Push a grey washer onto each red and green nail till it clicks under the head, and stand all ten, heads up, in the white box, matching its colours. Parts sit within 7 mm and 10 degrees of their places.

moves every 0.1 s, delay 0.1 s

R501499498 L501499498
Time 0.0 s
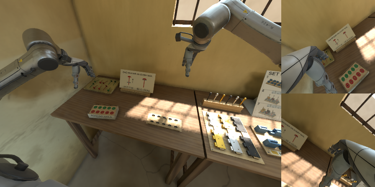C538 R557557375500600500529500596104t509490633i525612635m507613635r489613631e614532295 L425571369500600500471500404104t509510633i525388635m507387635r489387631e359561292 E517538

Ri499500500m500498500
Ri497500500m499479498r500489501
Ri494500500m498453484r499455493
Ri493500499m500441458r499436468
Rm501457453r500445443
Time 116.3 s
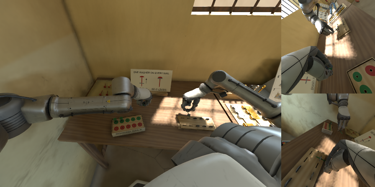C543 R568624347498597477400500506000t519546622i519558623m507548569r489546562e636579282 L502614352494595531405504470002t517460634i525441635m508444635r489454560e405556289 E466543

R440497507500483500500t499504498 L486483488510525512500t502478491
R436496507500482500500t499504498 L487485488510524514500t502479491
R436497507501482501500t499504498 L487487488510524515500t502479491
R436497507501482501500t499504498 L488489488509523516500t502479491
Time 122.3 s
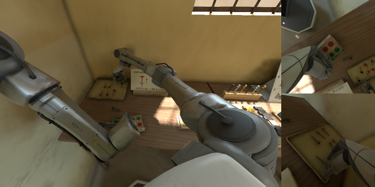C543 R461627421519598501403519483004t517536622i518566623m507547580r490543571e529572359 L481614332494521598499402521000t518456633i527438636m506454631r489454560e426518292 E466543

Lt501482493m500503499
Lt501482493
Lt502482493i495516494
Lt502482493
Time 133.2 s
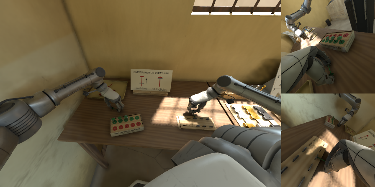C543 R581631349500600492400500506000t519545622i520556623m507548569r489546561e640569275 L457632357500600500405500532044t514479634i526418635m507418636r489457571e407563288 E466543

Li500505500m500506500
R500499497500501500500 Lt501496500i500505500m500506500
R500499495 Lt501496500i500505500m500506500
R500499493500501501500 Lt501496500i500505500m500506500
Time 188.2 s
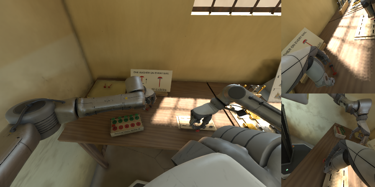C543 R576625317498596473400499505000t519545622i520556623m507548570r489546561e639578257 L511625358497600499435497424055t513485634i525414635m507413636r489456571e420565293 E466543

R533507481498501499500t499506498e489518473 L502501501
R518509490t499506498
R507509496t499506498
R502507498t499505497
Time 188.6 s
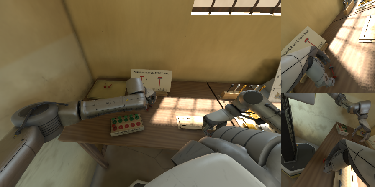C543 R587628311497596472400499507000t519546622i519557623m507548570r489546561e634585243 L513625360500600499439500421055t513485634i525414635m507413636r489456571e422569293 E466543

Rt499505497
Rt499505497
Rt499505497
Rt499505497
Rt499505497
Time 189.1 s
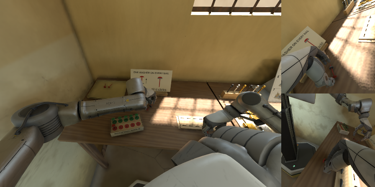C543 R588630310498596472400500507000t519545622i520557623m507548570r489546561e634585242 L513625360500600499438500421055t513485634i525414635m507413636r489456571e421569293 E466543

Rt499506497
R499499500t499506498
Rt499506498
Rt499506497
Rt499505497
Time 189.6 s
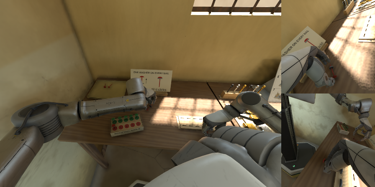C543 R587630311498596471400500507000t519546622i519557623m507548570r489546561e634585243 L513625360500600499438500421055t513485634i525414635m507413636r489456571e421569292 E466543

Rt499505497
R500500499t499505497 L500500499
R501502499t499505497 L499503498500499500500
R501504500t499505497 L499507498
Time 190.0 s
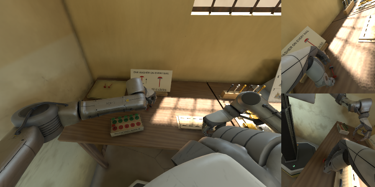C543 R588630311498596471400500507000t519545622i520557623m507548570r489546561e634586243 L513626360500600499438500421055t513485634i525414635m507413636r489456571e422569293 E466543

R500503502t499506497 L499511498501499500500
R500502504t499506498 L499512499
R500500505t499506498 L499510499e503500501
R500499505t499506497 L500506499e502494502
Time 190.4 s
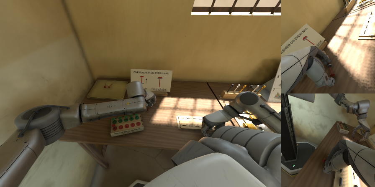C543 R588632312498596471400500507000t519545622i520557623m507548570r489546561e634586244 L512630359500600500440500420055t513485634i525414635m507413636r489456571e422572292 E466543

R501499505t499505497
R501499504t499505497
R500499502t499505497 L499498498
R499499501t499505497
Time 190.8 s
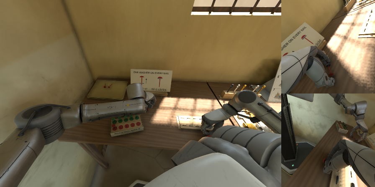C543 R588632314498596471400500507000t519545622i520557623m507548570r489546561e634587246 L512632359500600500440500420055t513485634i525414635m507413636r489456571e422571292 E466543

Rt499505497
Rt499506497 L500499499
Rt499506498
Rt499506498
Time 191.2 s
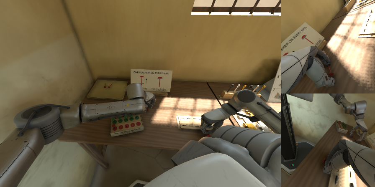C543 R588632315498596471400500507000t519545622i520557623m507548570r489546561e634587247 L512632359500600500440500420055t513485634i525414635m507413636r489456571e422571292 E466543

Rt499505497
Rt499505497
Rt499505497
Rt499505497
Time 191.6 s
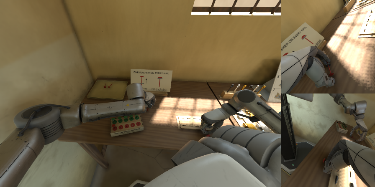C543 R588632315498596471400500507000t519545622i520557623m507548570r489546561e634587247 L512632359500600500440500420055t513485634i525414635m507413636r489456571e422571292 E466543

Rt499505497
Rt499505497
Rt499506498
Rt499506498 Lt501496500i500502500m500503500
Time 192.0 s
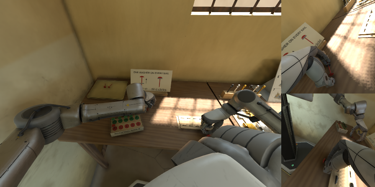C543 R588632315498596471400500507000t519545622i520557623m507548570r489546561e634587247 L512632359500600500440500420055t513485634i525414635m507413636r489456571e422571292 E466543

Rt499506498 L500499499500499500500t501494500i500505500m500505500e503495502
Rt499505497 Lt501494500m500505500e503493503
Rt499505497 Lt501495500i500505500m500505500
Rt499505497 L500499499t501496500i500505500m500505500
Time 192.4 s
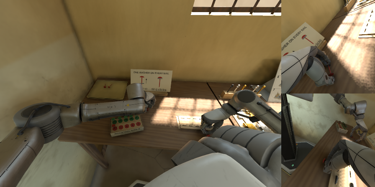C543 R588632315498596472400500507000t519546622i519557623m507548570r489546561e634587247 L512632359500600500440500420046t514480634i525418635m507418635r489456571e422569293 E466543

Rt499505497 Lm500505500
Rt499505497 Lt501497500i500504500m500505500
R500499499t499505497 Lt501496500i500504500m500505500
R500499501500501500500t499506497 Li500504500m500505500
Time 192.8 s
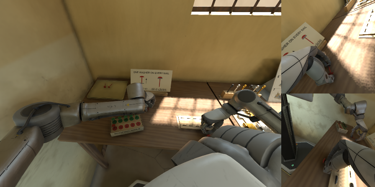C543 R588631315498596472400500507000t519545622i520557623m507548570r489546561e634587247 L512632360500600500440500420038t514477634i525422635m507423636r489456571e422569293 E466543

R500499503t499506498 Lt501496500i500504500m500505500
R500499506t499506498 Lt501496500i500504500m500505500
R500500507499500500500t499505497 Lt501496500i500504500m500505500
R500500506t499505497 Lt501496500i500504500m500506500
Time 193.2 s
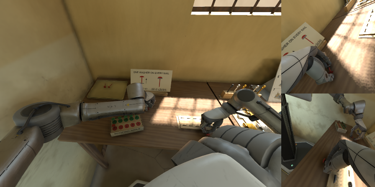C543 R588631317498596471400500508000t519545622i519557623m507548570r489546561e634587249 L512632360500600500440500420027t515472634i525427635m507429636r489456571e422569293 E466543

R500499504t499505497 Lt501496500i500504500m500506500
R500498502t499505497 Lt501496500i500504500m500506500
R500497500t499505497 Lt501496500i500505500m500506499
R500495499t499505497 Lt501496500i500505500m500506499
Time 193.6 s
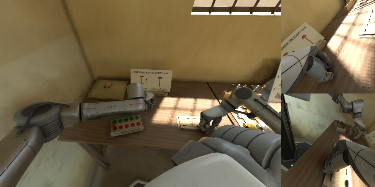C543 R588632319498595470400500508000t519545622i520557623m507548570r489546561e635587251 L512632359500600500440500420017t516467634i526432635m507436636r489456571e422569292 E466543

R500493498t499506498 Lt501496500i500505500m500506500
R499490498502500500500t499506498 Lt501496500i500505500
R499488498504501500500t499506498 Lt501496500i500505500m500504500
R500487498505502500500t499505497 Lt500501500i500505500m500500499
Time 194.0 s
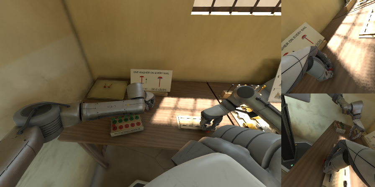C543 R588629319498596471400500508000t519545622i520557623m507548570r489546561e635586251 L512632360500600500440500420007t516464634i526438636m507443636r489456571e422569293 E466543

R500488498505503499500t499505497 Lt500497499i500501499m500502499
R500491498503506499500t499505497 Lt501487496i499504498m500506497r500500498
R500494498501509500500t499505497 Lt502478493i498506497m499510496r500500497
R501495499501511501500t499505497 Lt503476491i498510496m499511494r500500497
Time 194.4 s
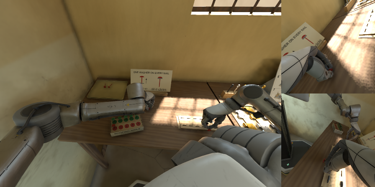C543 R588625319497597478401500513000t519545622i520557623m507548570r489546561e635585247 L512632360500600500440500420005t516463634i526440635m507443635r489456571e422569293 E466543

R500496499500511500500t499505497 Lt502478492r500500497
R500497498500511500500t499506497e495506489 Lt502479492i498511496m499512494r500500497
R500497498500511500500t499506498e491514490 Lt502479492r500500497
R500497499500508500500t499506498e491517493 Lt502479492r500500497
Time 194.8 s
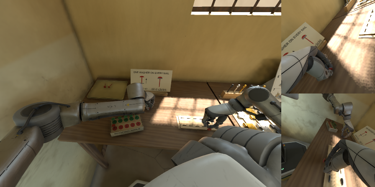C543 R588623319494597478404500526000t519545622i520557623m507548570r489546561e633586242 L512632360500600500440500420002t517460634i526441635m507444635r489456568e422569293 E466543

R500498499500505500500t499505497e493514498 Lt502479492r500499497
Rt499505497e496508500 Lt502478492r500499497
Rt499505497 Lt502479492i497509496m500511494r500499497
Rt499505497 Lt501485495i498506498m500508496
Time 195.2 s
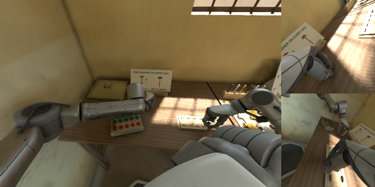C543 R588623319492597479407500537000t519545622i520557623m507548570r489546561e630592240 L512632360500600500440500420002t517461634i526441635m506445635r489456564e422569293 E466543

Rt499505497 Lt501485495r500499498
R497496501t499505497 L499497499t501485495
R491488509t499506498 L499491499t500485495i499508497r500498499
R484478519500501500500t499506498 L499486494500502501500t500485495
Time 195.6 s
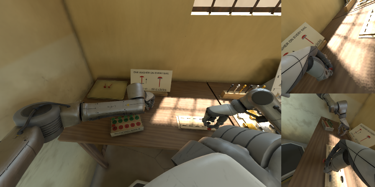C543 R588622320492597479407500537000t519545622i520557623m507548570r489546561e630592240 L512632360500600500440500420002t517461634i525441635m506444636r489454561e422569293 E466543

R474471529500502500500t499506498 L499484478501508502500t500485495
R466468536501503500500t499505497 L498484461502514503500t500485494i498507497
R461470537501504500500t499505497 L496486446503521504500t500483494m500509495
R458476536501504500500t499505497 L494488437504525505500t501481493i498509497m500510495e472478494
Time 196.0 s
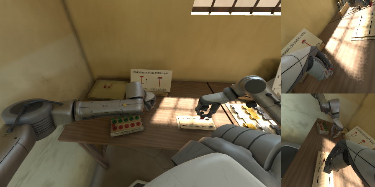C543 R578612331491597479408500539000t519546622i519557623m507548570r489546561e634588257 L512626351497600502432500427002t517461634i526441635m506444636r489453560e416564292 E466543

R455484535501504500500t499505497 L493488434504527506500t501478492i498510496m500511494e476473495
R452492534501505501500t499505497 L492487436503528507500t501478492e479471495
R450501531501506501500t499505497 L491486440502528507500t501478492e485470496
R449509528501506501500t499506497 L490486442502528507500t501478491e488465497
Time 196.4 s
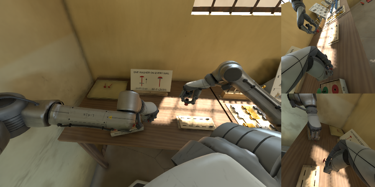C543 R559605347491597479410501544000t519545622i520557623m507548570r489546561e635584281 L509620326491599511410497457002t517461634i526442635m508444636r489453560e405555289 E466543

R448517523501507501500t499506498 L488486446503528506500t501478491i498509496e488460496
R448524518501507501500t499506498e481513536 L486487451503529506500t501478492e492459495
R449529511502507501500t499505497e478522530 L484488458503529507500t501478492e495456495
R450533506502508501500t499505497e475531525 L482490465503528507500t501478492e498455494
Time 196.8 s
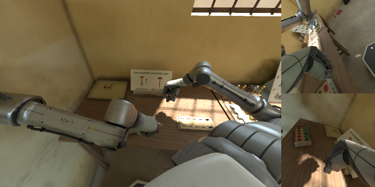C543 R540611357489597479414501551000t519545622i520557623m507548570r489546561e628585299 L505616306489597520401491491002t517461634i526442635m508444636r489453560e400541287 E466543

R452533501502509500500t499505497e471535519 L479490474503528506500t501478492e499450491
R456533497501508501500t499505497e469540511 L476493482503527506500t501478492i497508497
R466528494501506501500t499505497 L473495494503527506500t501478491m498512493
R479523494501504501500t499505497 L471497505503525506500t501478491
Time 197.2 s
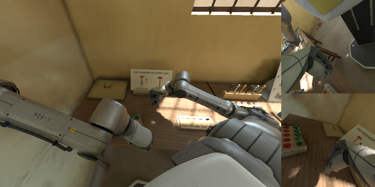C543 R518626359487597481421501562000t519545622i520557623m507548570r489546561e617597308 L496611294491595531408480535002t517461634i526442635m508444636r489453560e398522283 E466543

R490516496t499506498 L469498518503523506500t501478491i498509496e503469489
R497510498t499506498 L467499529503522506500t501478492
Rt499506498 L465500539503520505500t501478492
Rt499505497 L465499546502517504500t501478492i498508497
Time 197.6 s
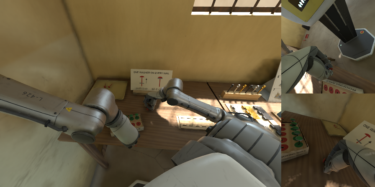C543 R512633359486597483423500564000t519545622i520557623m507548570r489546561e612605307 L483610301496592539428470562002t517461634i525442635m509444636r489453560e398509278 E466543

Rt499505497 L465499552502515504500t501478491e489522502
Rt499505497 L468499551502512504500t502478491e496520505
Rt499505497 L475499543502509503500t502478491e500516506
Rt499505497 L483499531501506502500t502478491e503512506
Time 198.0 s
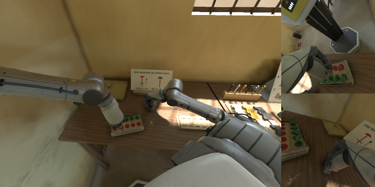C543 R513633358486597483423500564000t519545622i520557623m507548570r489546561e613605306 L470610319500591541443466575002t517461634i525442635m509444636r489453560e393518278 E466543

Rt499505497 L491499515t502478492
Rt499506497 L496499504t502478492i499508497
Rt499506498 L499499499t502478492m496513493
Rt499506498 Lt502478492
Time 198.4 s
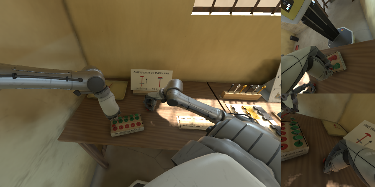C543 R513634358485597483423500564000t519545622i520557623m507548570r489546561e613605306 L464610330502591542450465579002t517461634i525442635m509444636r489453560e393520279 E466543

Rt499504499i500498500 L500499498502500501500t502478491i498507497
Rt500500499i500499500 L502497497506501503500t502478492
Rt500499500i500500499 L504495495510502507500t502479492i498508497
Ri500501500 L505494493515502510500t502480492m499512493
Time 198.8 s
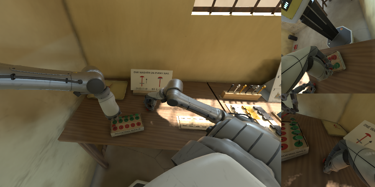C543 R513633358485597483423500564000t519545623i519557623m507548570r489546561e613605306 L465610330500589545451461577001t517460634i526441635m506444636r489453560e394519279 E466543

R500498498t500499500i500502500 L507493491519503512500t501486495i499505498m500509495
R500493498t500498500i500502500 L507493488520504513500t501484495i498506498m500510495
R497488501t499496500i499504500 L508496487520504513500t500487496i497511496
R490486506t499492500i499507500m500498503r500498504 L508499488521504513500t499492497i497510496m500501499
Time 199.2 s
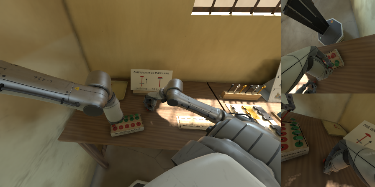C543 R512633358485597483423500564000t519544622i520559623m507548570r489546561e613605307 L466607328488574566463435566000t518456633i527439636m506451632r489453560e401506278 E466543

R481487513500498499500m500499505r500498507 L507503489521504513500t499491496i497512495m500502499
R469490523501497499500m499500505r500498507 L507506488521504513500t500489495m500503498
R459493530501496500500m499500507r500499506 L508508488520503512500t500486494i497512495
R454494533501496500500m500500502 L508509489519503511500t500485494m500503498
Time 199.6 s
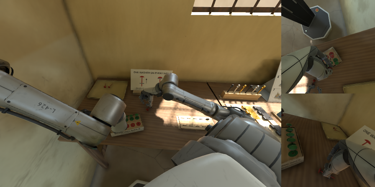C543 R505628364487598483422501562003t517536622i519565623m507547574r489544567e606603318 L469607324480548585481412545000t518456633i527440635m506452632r489453560e410508284 E466543

R454494533501496500500m500500502 L507509490516503510500t500485494i496513495m500504498
R453494533501496500500m500500502r500500501e449503534 L504508493510502506500t500485494
R453495533501496500500 L502506495505501503500t499489496i497511496m500502499
R452497533502496500500 L500504498t499492497i498510496m500501500
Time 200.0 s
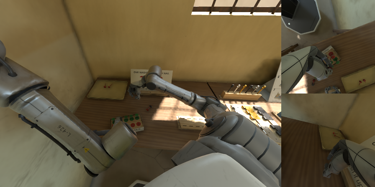C543 R485626378488598482418501557004t517536622i519566623m507547578r489543571e586604334 L472610321478525594495403525000t518456633i526439636m506452631r489453560e421516290 E466543

R452498534502496501500 L500503498t499492497
R453498534502496501500m500501501 L499503499t499492497
R453499534502496500500 L499504499t499491498
R452500533502496500500 L500504499t499491497
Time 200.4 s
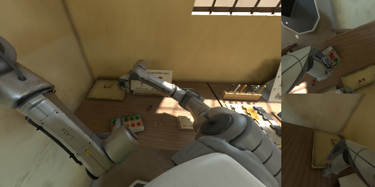C543 R466625393490598482414501552004t517536622i519566623m507547579r489543571e564601345 L472612321478523595496403523000t517457633i527440635m506452632r489453560e423518291 E466543

R452500533501496500500 L500504498t499491497
R454502532502496500500 L500504498t500488495i497510496
R459503529502496501500 Lt500484494m500502499
R470503521 L500502499t501481493i496510497m500503499
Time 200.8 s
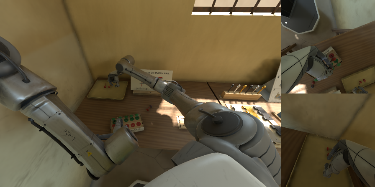C543 R448626406492598481412501547004t517536622i519566623m507547580r489543571e540593352 L472613321478523595496403523000t517458634i527442635m506453631r489453560e423520292 E466543

R481502513502499500500 Lt501482493m500503498
R492502505 Lt501481493
Lt501482493i498509496m499503498
Lt501483493
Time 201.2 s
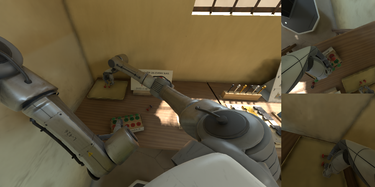C543 R437627415492598482410501543004t517536622i519566623m507547580r489543571e527587354 L472614321478523595497403523000t518454632i524446634m507452632r489453560e424520292 E466543

Lt501483493
Lt501484493
Lt501485493
Lt501485493i497510496
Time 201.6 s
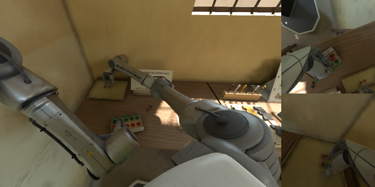C543 R437627415492598483410500544004t517536622i519566623m507547580r489543571e528588354 L472614321478523595496403523000t518452632i526444635m506452632r489453560e423520292 E466543

R500498498 L500498499t501485494
R500494498e496494500 L500495499t501493497i498506498m500500499r499499498e498496500
R500489499e496488500 L500490498t500502500i500502499m501496502e498491500
R500483499e496483500 L500484498t499505501i500501500m501495503r500501500e498486500
R500479498e496480500 L500480498r500502503e498481499
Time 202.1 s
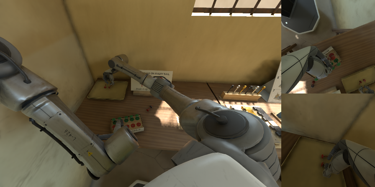C543 R437627415492598483410500544004t517536622i519566623m507547580r489543571e528587353 L472614321478523595496403523000t518452632i525443635m506452632r489452559e423519292 E466543

R500474498e497477501 L500475499r501502504e497477499
R500473498e497476501 L500474499r500501504e497476498
R500476498e496478500 L500477498m500496501r500501503e498478499
R500478498e496478500 L499479498t500503500e498480500
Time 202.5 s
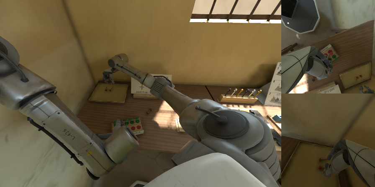C543 R437626415492598483410500544004t517536622i519566623m507547580r489543571e528586354 L473613321479523595496403523000t518454632i526443636m506450633r489455562e423517292 E466543

R500479498e496478500 L499479499e498480500
R500478498e496477500 L500478499m500496502r500500501e498479500
R500477498e496477500 L500477499e498479500
R500476498e496476500 L500477498m500500501e498479500
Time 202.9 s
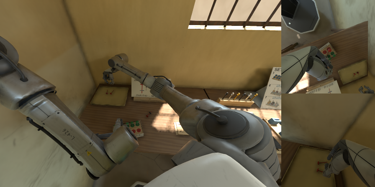C543 R437626415492598483410500544004t517536622i519566623m507547580r489543571e528586354 L472612321478523595496403523000t518456632i526443635m506448634r489455564e423517291 E466543

R500476498e496476500 L500477498t501494498i499504498m500503499r500500501e498478500
R500476498e496476500 L500477498t503486495i498508497m499507496r500500499e498478500
R500477498e495476500 L500477499t499504502i500501501m500498501r500501506e498478499
R500477499e495476500 L499478499t499504502e498479500
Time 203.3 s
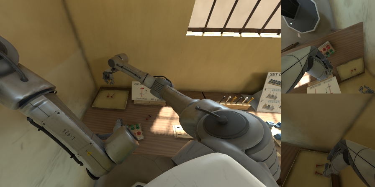C543 R437626414492598483410500544004t517536622i519566623m507547580r489543571e528587354 L473612321478523595496403523000t518455632i525445635m506448634r489455565e423518292 E466543

R500476498e496476500 L499477498t499503502e498478499
R500476498e496476500 L500477498t500499501e498479499
R500477498e496477500 L500477498m501500500e498479500
R500477498e495476500 L500477499t501497500e498479499
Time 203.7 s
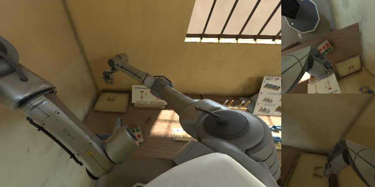C543 R437626414492598483410500544004t517536622i519566623m507547580r489543571e528587354 L473612321478523595496403523000t517458634i525445636m506445636r489456571e423518291 E466543

R500477498e495476500 L500478499t501496499i499503499m500503499e498479500
R500477498e496476500 L500478498t501487496i498507497m499507497r500500498e498479500
R500480498e496477500 L500480498t502479491i497511495m499510494r500500497e498481500
R500483498e495479499 L500484498t501484494i498508496m500506496r500500497e498485501
